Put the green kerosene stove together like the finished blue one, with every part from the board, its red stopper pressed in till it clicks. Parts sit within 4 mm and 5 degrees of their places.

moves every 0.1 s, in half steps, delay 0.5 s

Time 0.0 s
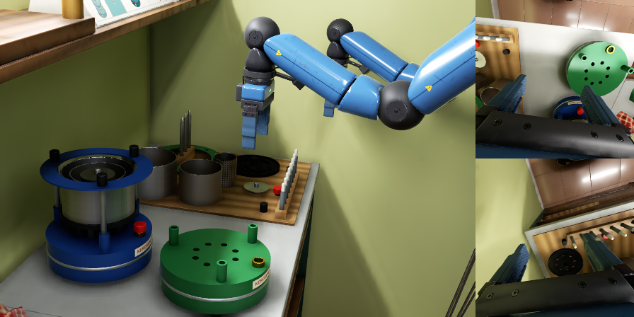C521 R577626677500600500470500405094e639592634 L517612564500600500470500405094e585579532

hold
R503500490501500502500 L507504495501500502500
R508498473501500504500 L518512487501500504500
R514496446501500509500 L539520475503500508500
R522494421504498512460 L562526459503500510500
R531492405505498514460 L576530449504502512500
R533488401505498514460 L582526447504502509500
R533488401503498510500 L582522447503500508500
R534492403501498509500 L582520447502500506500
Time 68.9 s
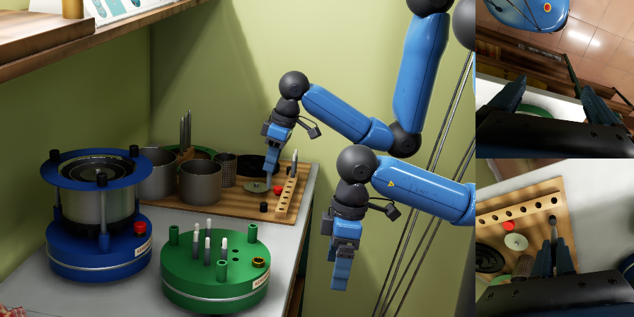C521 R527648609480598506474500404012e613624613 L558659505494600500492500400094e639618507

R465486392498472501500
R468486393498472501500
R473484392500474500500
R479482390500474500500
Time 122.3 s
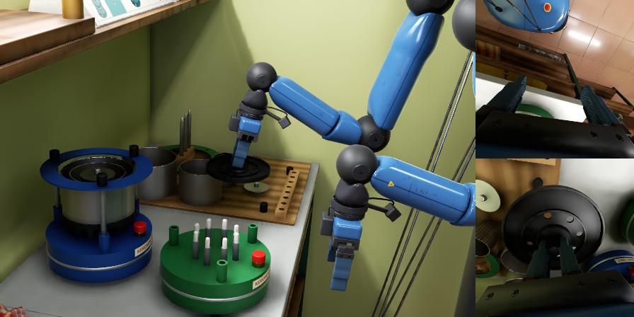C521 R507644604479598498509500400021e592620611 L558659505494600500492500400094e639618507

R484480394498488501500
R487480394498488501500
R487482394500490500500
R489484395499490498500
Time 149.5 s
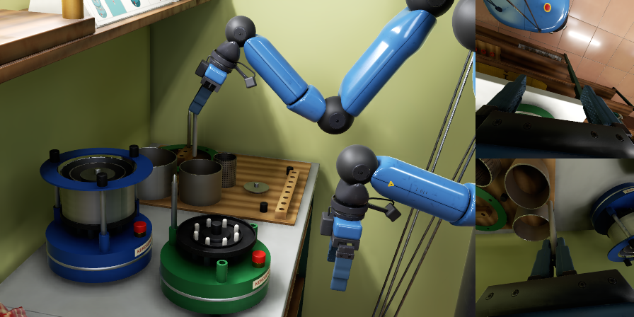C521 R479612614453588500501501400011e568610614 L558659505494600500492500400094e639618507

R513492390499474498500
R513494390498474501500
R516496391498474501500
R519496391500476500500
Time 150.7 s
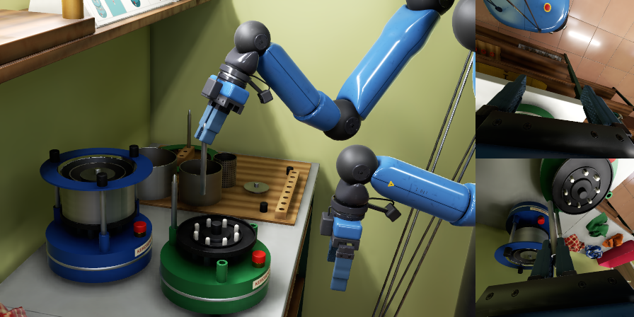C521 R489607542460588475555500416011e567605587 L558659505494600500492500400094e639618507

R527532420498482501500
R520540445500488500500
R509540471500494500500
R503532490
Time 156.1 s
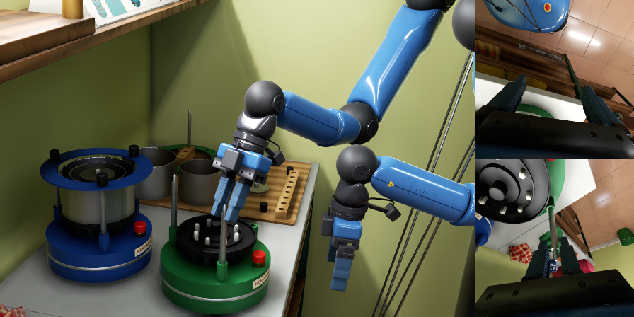C521 R501627500471588463579500439022e573602573 L558659505494600500492500400094e639618507

R485488606500516500500
R484492609500516500500
R484498609502516499500
R483500608502516499500
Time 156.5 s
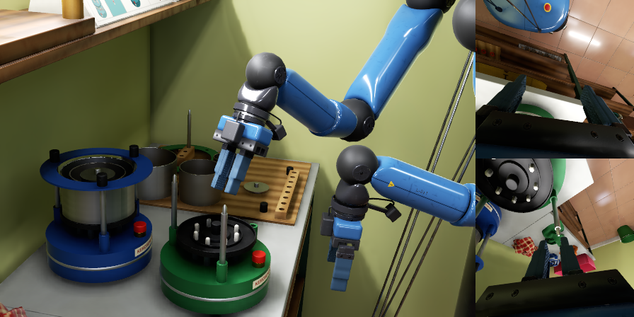C521 R500615504470588463578500437022e571600573 L558659505494600500492500400094e639618507

R483502608502516499500
R482504610500518500500
R482504610500518500500
R484504609502518499506
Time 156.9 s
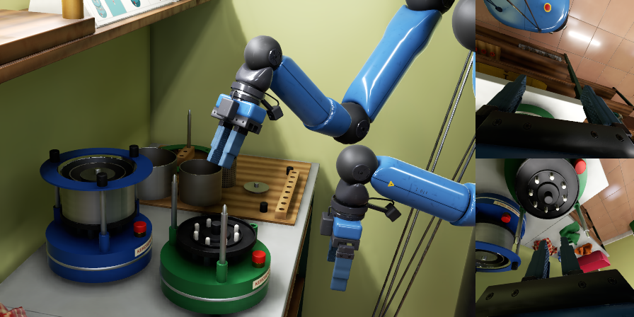C521 R497611527466588467570500429022e571605583 L558659505494600500492500400094e639618507

R483504608502520499500
R483506608502520499500
R486504608500520500500
R486504608500520500500
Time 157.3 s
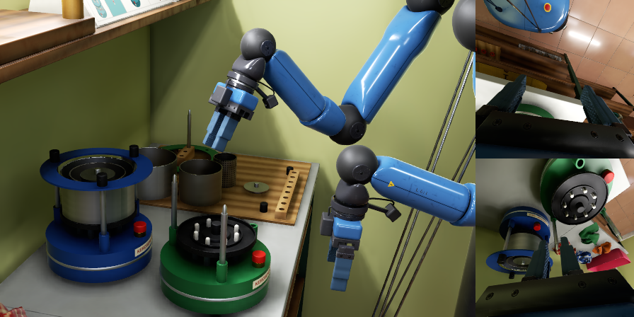C521 R492612554462588472559500419022e572610596 L558659505494600500492500400094e639618507

R484506609502520499500
R484506609502520499500
R484508609500520500500
R484510609500520500500
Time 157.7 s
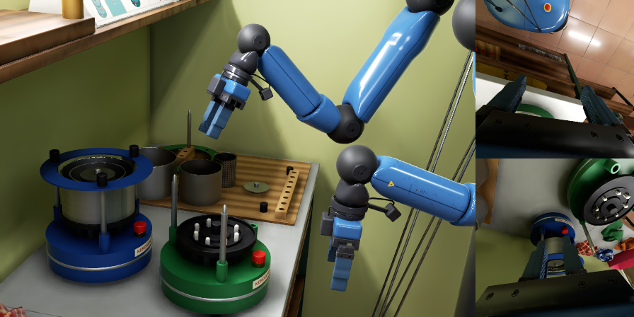C521 R489613578459589478547500412028e573612605 L558659505494600500492500400094e639618507

R484510609502520499500
R483510608503520500500
R483512608501520502500
R486512608500520500500
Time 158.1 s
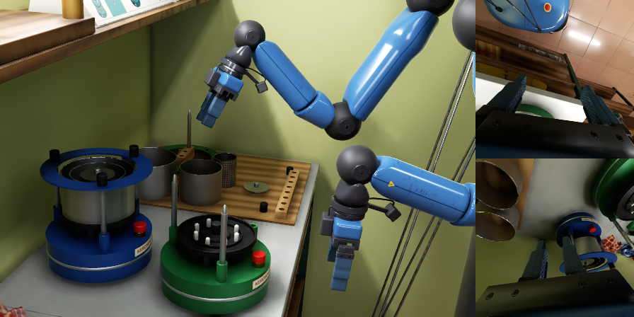C521 R486614599457589483535499406028e572612611 L558659505494600500492500400094e639618507

R485514606500520500500
R483516608501520502500
R483518608503520500500
R485518606503518500500
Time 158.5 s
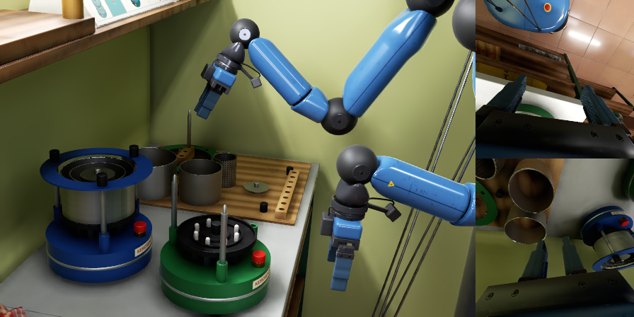C521 R482616623455589490521500402028e572612620 L558659505494600500492500400094e639618507

R483522605500518500500
R483522605500518500500
R483524605501516502500
R483526605501516502500
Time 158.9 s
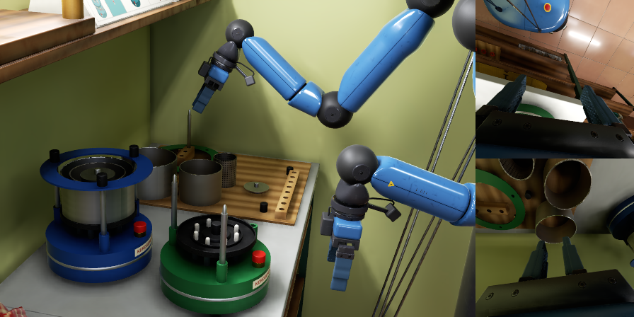C521 R478620646454589497506499400028e570610628 L558659505494600500492500400094e639618507

R483526605501516502500
R482526603501516502500
R484526595501514502500
R484526582503512500500
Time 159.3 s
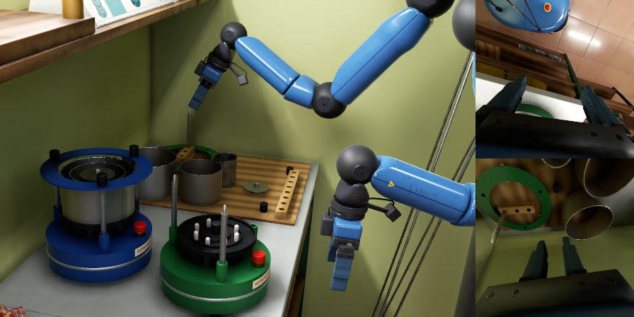C521 R474624670454589503492499400028e567606637 L558659505494600500492500400094e639618507

R490520559503510500500
R494512533
R496504515500502500500
hold
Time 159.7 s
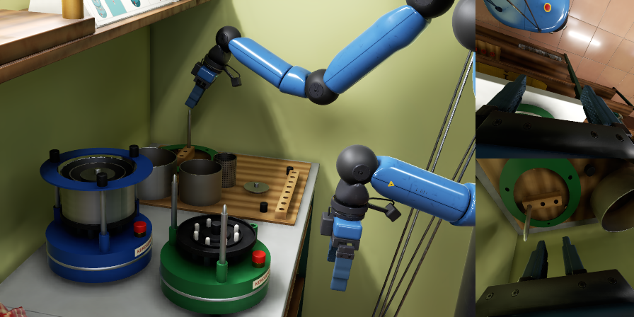C521 R471630693454589509480499402028e563599647 L558659505494600500492500400094e639618507

hold
hold
hold
R499500498
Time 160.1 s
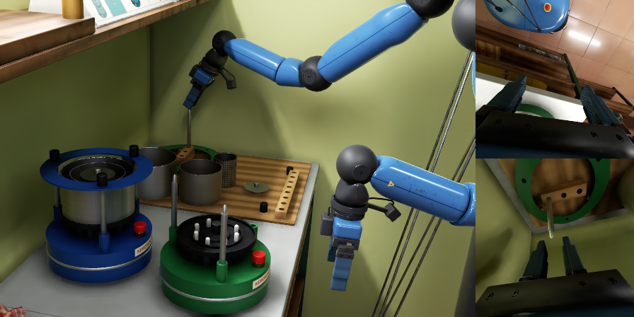C521 R468635707455588512474500404028e560591654 L558659505494600500492500400094e639618507

hold
R499500498
hold
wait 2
R502514499
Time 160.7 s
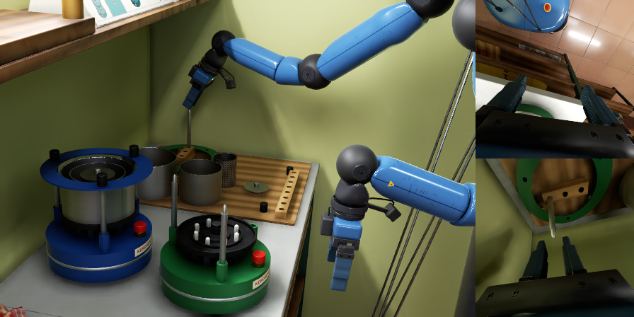C521 R468635707455588512473500404028e559591654 L558659505494600500492500400094e639618507

R502530499501500502500
R502544499
R500550500
R500544500
R500530500
hold
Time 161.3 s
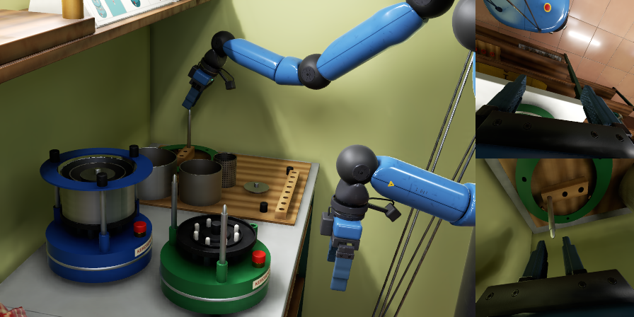C521 R468637707455588512473500404028e559591654 L558659505494600500492500400094e639618507

R502502499
R502500499500500500472
hold
hold
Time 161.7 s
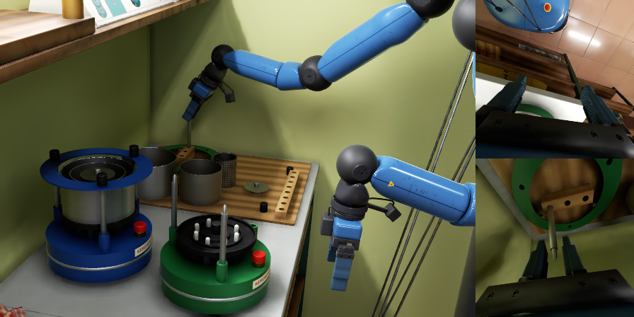C521 R468646707455588513473500404028e560592653 L558659505494600500492500400094e639618507

hold
hold
R501498502
hold
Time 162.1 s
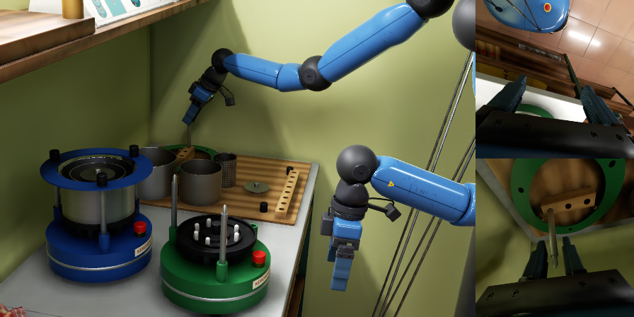C521 R468648707455588513473500404028e560592653 L558659505494600500492500400094e639618507

R500498500
hold
hold
R500482500
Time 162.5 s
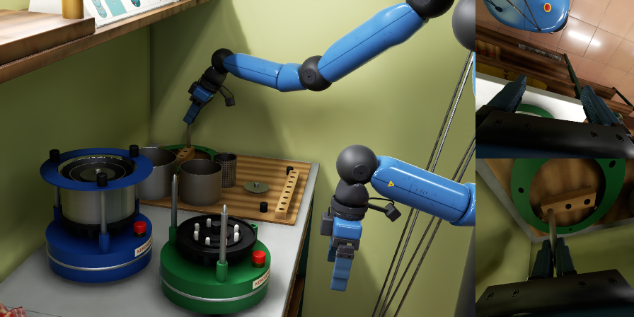C521 R468648707455588513473500404011e560592653 L558659505494600500492500400094e639618507

R500462500
R500446500
R502436496
R505438477500496500500
R508446453500492500500
R510454427500488500500
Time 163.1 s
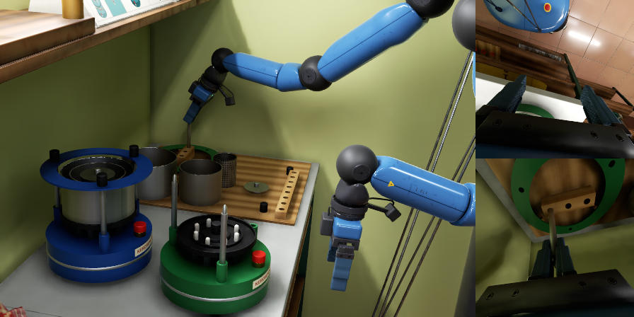C521 R468647707454588513473500404011e560592653 L558659505494600500492500400094e639618507

R513458410500486500500
R514466399500484500500
R517472395497484500500
R517478395497486500500
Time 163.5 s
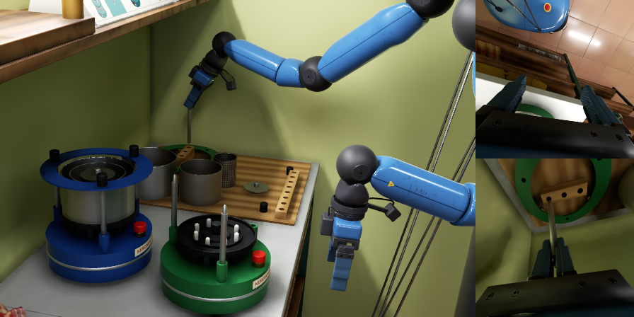C521 R469634705454588512474500403011e560593652 L558659505494600500492500400094e639618507

R517480395500486500500
R518484394500486500500
R518486394500486500500
R518486394499488498500
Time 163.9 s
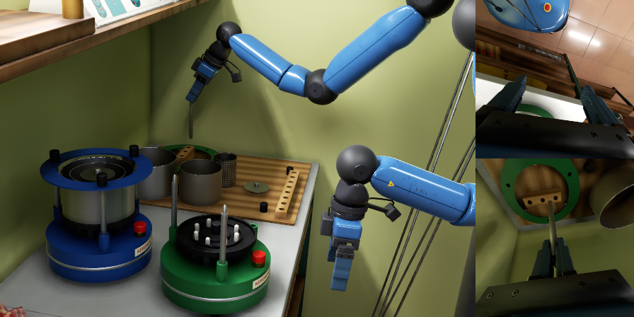C521 R471625687453588508484501401011e564601644 L558659505494600500492500400094e639618507

R518488394499488498500
R518490394498488501500
R519492396498488501500
R522492396499490498500
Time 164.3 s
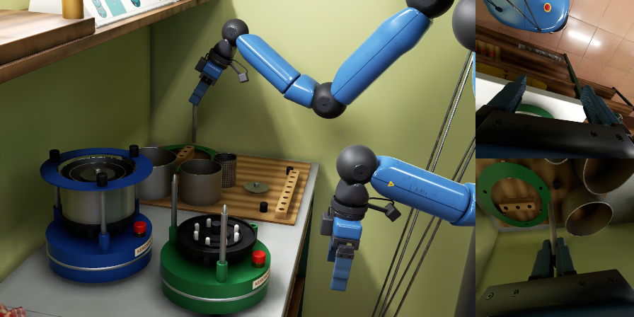C521 R475621664453588503494500400011e568607634 L558659505494600500492500400094e639618507

R521492395500490500500
R524494395500488500500
R524496395499488498500
R525496397499490498500
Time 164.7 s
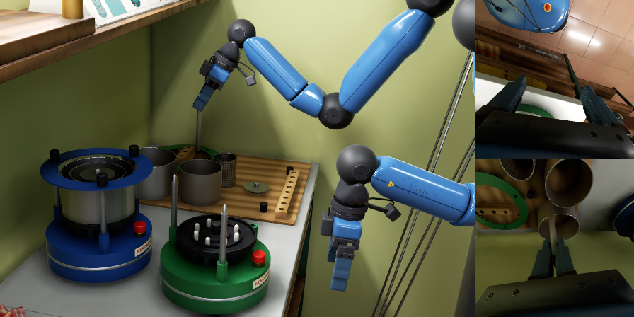C521 R480618641453588499503500400011e571611625 L558659505494600500492500400094e639618507

R526496398500490500500
R528496397498488501500
R528496397498488501500
R531496398500488500500
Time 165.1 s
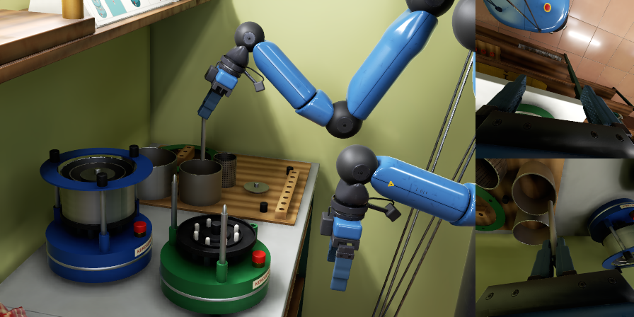C521 R485616618453588495511500401011e575614617 L558659505494600500492500400094e639618507

R533498398500488500500
R536498399499486498500
R538498402499484498500
R541498402500482500500
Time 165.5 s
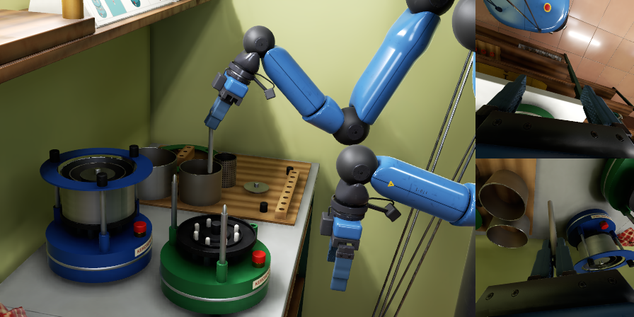C521 R490616595454588491519500402011e578615609 L558659505494600500492500400094e639618507

R544498403498482501500
R551498405498478501500
R554502413499474498500
R548508432499476498500
